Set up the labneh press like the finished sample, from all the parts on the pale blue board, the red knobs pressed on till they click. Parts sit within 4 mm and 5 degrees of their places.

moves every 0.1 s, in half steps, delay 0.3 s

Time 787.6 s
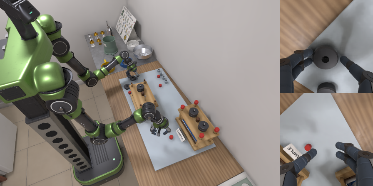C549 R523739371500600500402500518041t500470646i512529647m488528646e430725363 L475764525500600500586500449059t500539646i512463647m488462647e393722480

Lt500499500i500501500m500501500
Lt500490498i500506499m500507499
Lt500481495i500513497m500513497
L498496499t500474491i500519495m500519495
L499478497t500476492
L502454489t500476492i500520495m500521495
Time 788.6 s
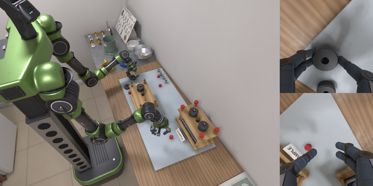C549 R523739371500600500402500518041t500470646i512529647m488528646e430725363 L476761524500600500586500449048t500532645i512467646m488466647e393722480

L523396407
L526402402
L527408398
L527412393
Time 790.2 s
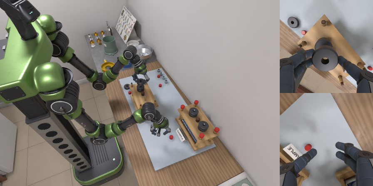C549 R523739370500600500402500518041t500470646i512529647m488528646e430725363 L495709456500600501586501449048t500532645i512467646m488466647e418714464

L515540438
L506536468500500500500
L500524488
hold
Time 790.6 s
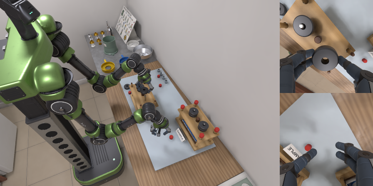C549 R523739370500600500402500518041t500470646i512529647m488528646e430725363 L501711435499600501586501449048t500532645i512467646m488466647e422711455

hold
hold
hold
hold
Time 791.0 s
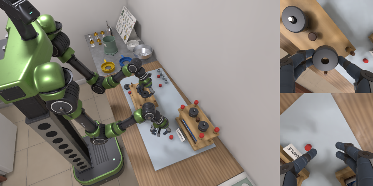C549 R523739370500600500402500518041t500470646i512529647m488528646e430725363 L502715432499600501586501449048t500532645i512467646m488466647e420712453

hold
L495496504
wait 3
L499500502
L501506503499500502500
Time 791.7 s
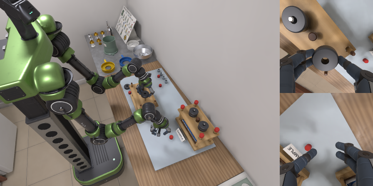C549 R523739370500600500402500518041t500470646i512529647m488528646e430725363 L502715432499600501586501449048t500532645i512467646m488466647e420713454

L501512503
L499518504
L498530503
L497542501
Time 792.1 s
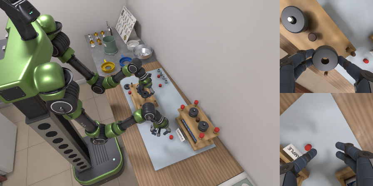C549 R523739370500600500402500518041t500470646i512529647m488528646e430725363 L502716432499600501586501449048t500532645i512467646m488466647e420713454

L497550501
L497552501
L497544501
L497532501
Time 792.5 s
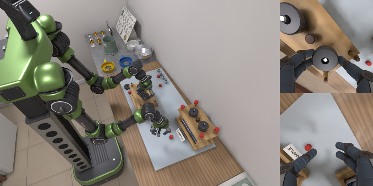C549 R523739370500600500402500518041t500470646i512529647m488528646e430725363 L502721433498600501586502449048t500532645i512467646m488466647e418714454

L497516501
hold
hold
Lt500483496i500516497m500516497
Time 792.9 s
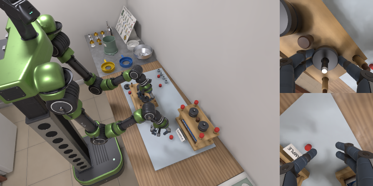C549 R523739370500600500402500518041t500470646i512529647m488528646e430725363 L502729432498600500586502449048t500532645i512467646m488466647e414716455

Lt500494499i500505499m500506499
Lt500501500i500499500m500499500
L497494501t500502500i500498500m500498500
L497478501t500503500i500497500m500497500
L497454505t500503500i500496500m500496500
L492430519499498497500t500511500i500491500m500491500
L487420542498496496500t500509500m500493500
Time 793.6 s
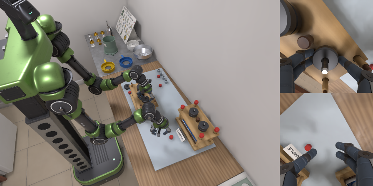C549 R523739370500600500402500518041t500470646i512529647m488528646e430725363 L502730432498600500586502449053t500534645i512465646m488464647e414716455

L479428572497494493500
L468444599497494493500
L461468618498494496500
L455486623498496496500
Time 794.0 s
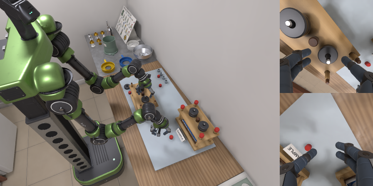C549 R523739370500600500402500518041t500470646i512529647m488528646e430725363 L501719436500600500587500450069t500543645i512457646m488457647e417715456

L450504623499496497500
L447516621
L441530615
L437542610
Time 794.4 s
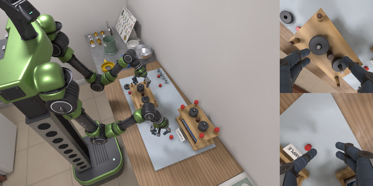C549 R523739370500600500402500518041t500470646i512529647m488528646e430725363 L495714456503600498588496453071t500544645i512456646m488456647e415716463

L434556600502502501500
L432566592
L431576584501504503500
L432584575502504504500
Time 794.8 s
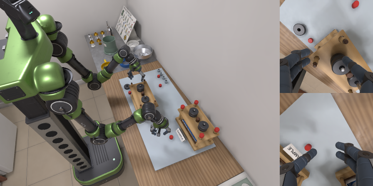C549 R523739370500600500402500518041t500470646i512529647m488528646e430725363 L486719475504600498589496454071t500544645i512456646m488456647e405720470

L433594566502504504500
L437600556503504502500
L442606548503504502500
L451608537502504504500
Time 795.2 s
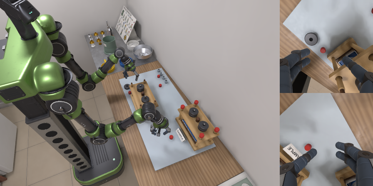C549 R523739371500600500402500518041t500470646i512529647m488528646e430725363 L474732489503600499588497452071t500544645i512456646m488456647e392724471

L466594526
L480572513502502501500
L489542505
hold
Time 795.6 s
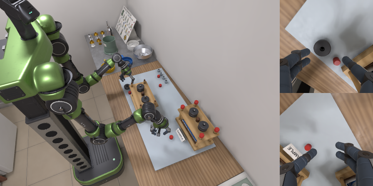C549 R523739371500600500402500518041t500470646i512529647m488528646e430725363 L465750497501600500587499450071t500544645i512456646m488456647e380726468

hold
hold
hold
hold
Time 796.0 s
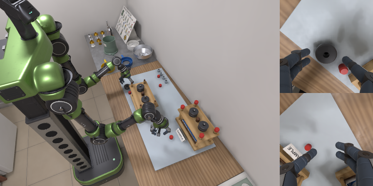C549 R523739371500600500402500518041t500470646i512529647m488528646e430725363 L463758498501600500586500449071t500544645i512456646m488456647e376726466

L500498500
L501500498
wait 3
L498518499t500495500i500504500m500504500
L498536496499502502500i500505500m500505500
L496542495t500495500i500505500m500505500
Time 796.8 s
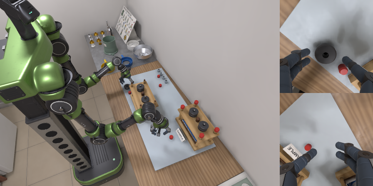C549 R523739371500600500402500518041t500470646i512529647m488528646e430725363 L464758498501600500586500449071t500544645i512456646m488456647e376726466

L497532498t500495500i500505500m500505500
L498518499t500495500i500505500m500505500
Lt500495500i500505500m500505500
L498502499t500495500i500505500m500505500
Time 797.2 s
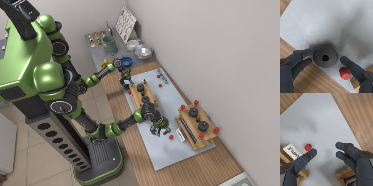C549 R523739371500600500402500518041t500470646i512529647m488528646e430725363 L464762498500600500586500449063t500540645i512460646m488460647e376726465

Lt500496500i500505500m500505500
Lt500501500i500505500m500499500
Lt500492499i500506499m500506499
Lt500482496i500512498m500513497
L497496501t500475493i500517496m500519496
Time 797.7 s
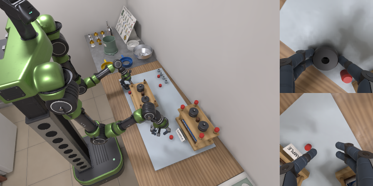C549 R523739371500600500402500518041t500470646i512529647m488528646e430725363 L464765498500600500586500449051t500534645i512466646m488465647e375726465

L494480498501502498500i500517496
L487458491501504498500t500476493i500519496m500520496
L470430473499510497500i500519495m500521495
L453410452499514497500
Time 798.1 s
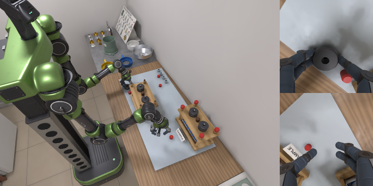C549 R523739371500600500402500518041t500470646i512529647m488528646e430725363 L464765498500600500586500449048t500532645i512467646m488466646e375726465

L448402430499516494500
L453402414501514496500
L473404403499512497500
L496408397498510499500
